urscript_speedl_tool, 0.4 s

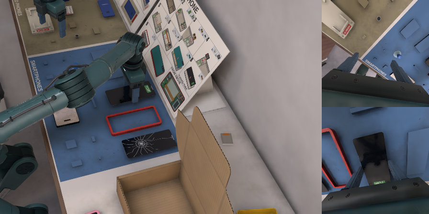R -17 1130 1071, 0 100 -1, -38 1 92, 71. L -298 1023 1256, 0 100 -1, 76 0 -65, 92. Base. Camera 1151, 6 75 66, 100 -8 0

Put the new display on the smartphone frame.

speedl(in_tool([0.029, 0.003, -0.079, 0.00, 0.00, -0.09]), a=5) # right
rq_move(99) # right
speedl(in_tool([0.000, 0.000, 0.000, 0.00, 0.00, 0.00]), a=5) # left
rq_move(41) # left
set_base([0.000, 0.000, 0.000])
